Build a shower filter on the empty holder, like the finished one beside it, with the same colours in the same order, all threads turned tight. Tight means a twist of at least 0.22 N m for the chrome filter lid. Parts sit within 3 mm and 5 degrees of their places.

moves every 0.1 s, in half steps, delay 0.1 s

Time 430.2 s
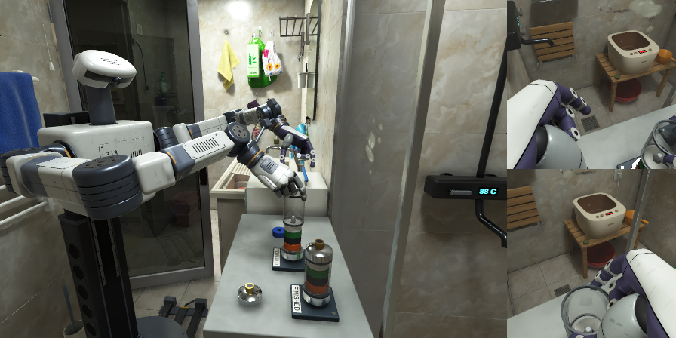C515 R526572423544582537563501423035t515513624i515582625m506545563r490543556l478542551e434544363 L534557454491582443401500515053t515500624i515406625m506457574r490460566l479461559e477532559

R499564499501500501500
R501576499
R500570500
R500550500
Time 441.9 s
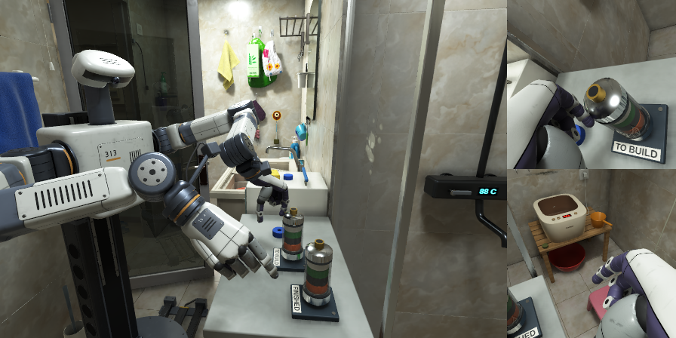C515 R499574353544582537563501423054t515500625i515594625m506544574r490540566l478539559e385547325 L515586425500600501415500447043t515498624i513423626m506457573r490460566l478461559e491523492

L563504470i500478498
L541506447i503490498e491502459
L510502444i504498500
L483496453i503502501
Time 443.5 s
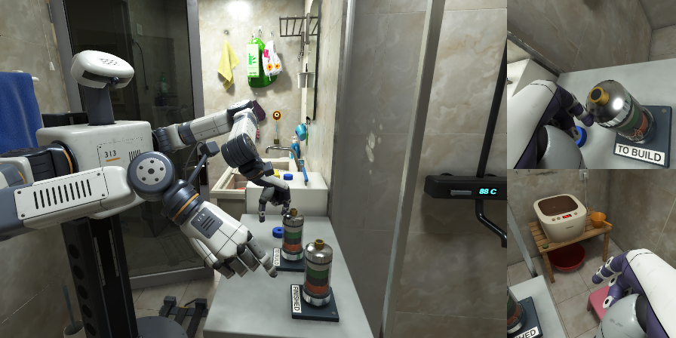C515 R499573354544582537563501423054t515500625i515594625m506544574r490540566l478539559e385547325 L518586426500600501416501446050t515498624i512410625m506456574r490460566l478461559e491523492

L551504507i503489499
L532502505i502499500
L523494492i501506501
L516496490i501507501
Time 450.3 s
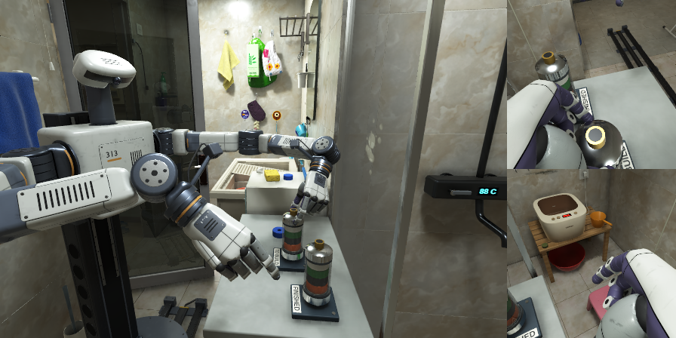C515 R500575353544582537563502423054t515500625i515594625m506544574r490540566l478539559e385547325 L528587423451587500500500600036t516489625i514421625m506455562r490457555l478459551e496548504

hold
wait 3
L501500501t493482497i503519497
Lt496492499i502508499
L503500500t500501500i500499500
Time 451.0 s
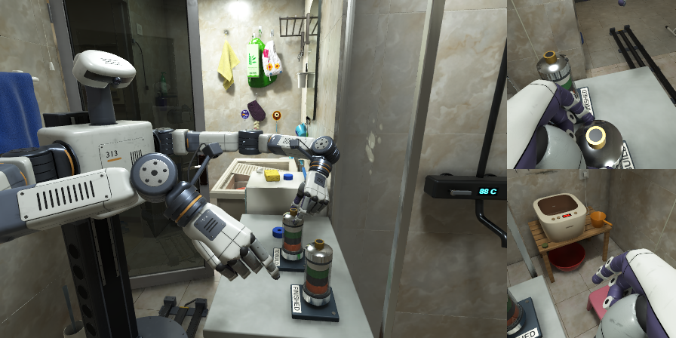C515 R500575353544582537563501423054t515500625i515594625m506544574r490540566l478539559e385547325 L528587423451587499498500600036t515490625i515421625m506455562r490457555l478459551e496548504

L503498500t500503500i500498500
L497482503499496501500t501505500i500496500
L490464507498488504500t500512500i500486500m500501504r500501502l500501502
L473454515498478504500i500485500m500501506r500502506l501502505
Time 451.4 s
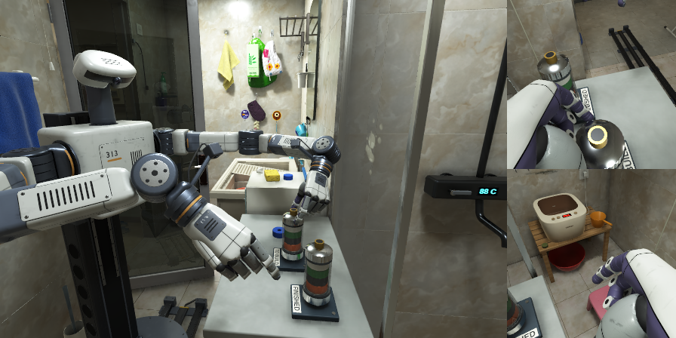C515 R500575352544582537563502423054t515500625i515594625m506544574r490540566l478539559e385547325 L528585423451587498497500600043t515494625i515417625m506455562r490457556l478459551e496547507

L456454523498472507500t500506500i500490500m500500507r500502504l500501504
L444456534498468507500i500498500m500500506r500503504e486478610
L441460542497468508500m500500505r500502504l500500502e478474610
L438464551497468508500m500501504
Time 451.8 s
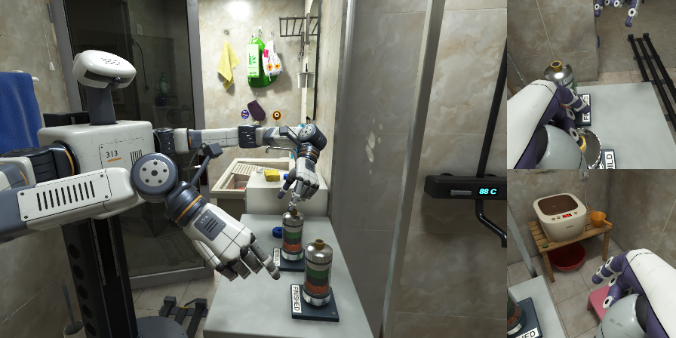C515 R500575353544582537563502423054t515500625i515594625m506544574r490540566l478539559e385547325 L519575428449585487477501597057t515502625i515404626m506456571r490460561l478460555e493542529

L439468555497470508500
L451474547500478506500r500500502l501500502
L464482535498488504500
L481490518500494503500r500499501
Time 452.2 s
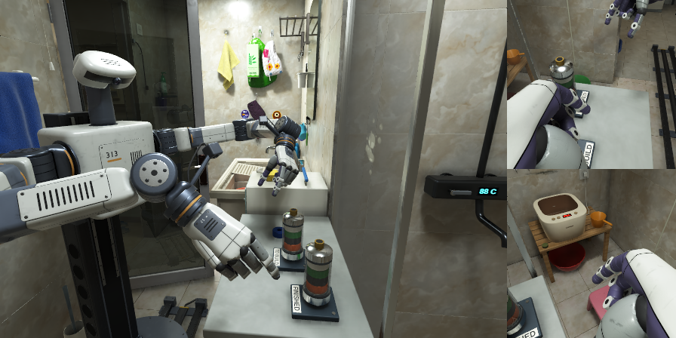C515 R500574353544582537563501423054t515500625i515594625m506544574r490540566l478539559e385547325 L508569438449582476459501591056t515502625i515404626m506457574r490461565l478460558e487540546

Lr500499501l500500501
hold
L501502499500502500500l500501501
hold
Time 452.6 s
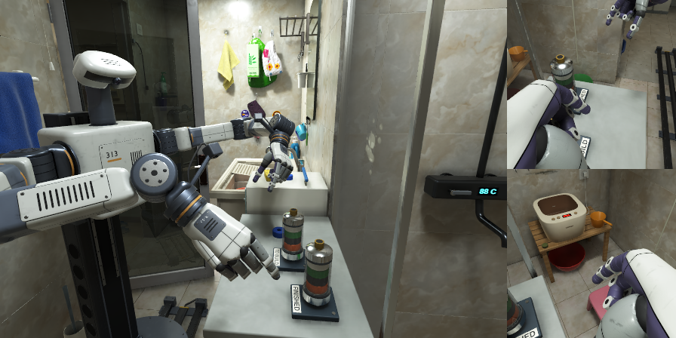C515 R500575353544582537563502423054t515500625i515594625m506544574r490540566l478539559e385547325 L506568439448582475457500590056t515502625i515404626m506457574r490460566l478460559e486540547

hold
hold
hold
hold
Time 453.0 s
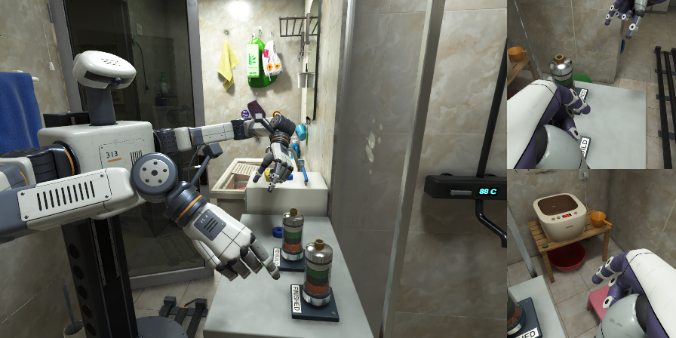C515 R500575353544582537563501423054t515500625i515594625m506544574r490540566l478539559e385547325 L506568439448582475458501591056t515502625i515404626m506457574r490460566l478461560e486540547

hold
hold
hold
hold
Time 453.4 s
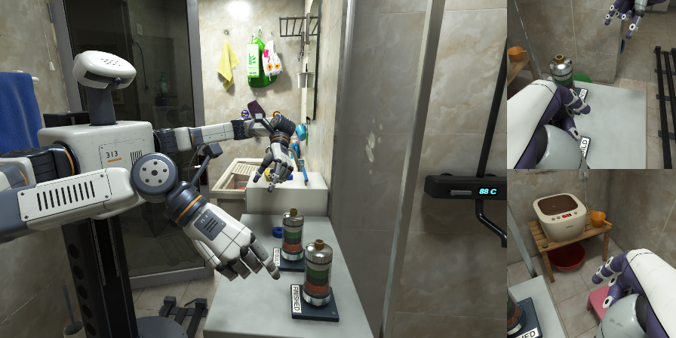C515 R500575353544582537563501423054t515500625i515594625m506544574r490540566l478539559e385547325 L506568439448582475458500591056t515502625i515404626m506457574r490460566l478461560e486540547

done
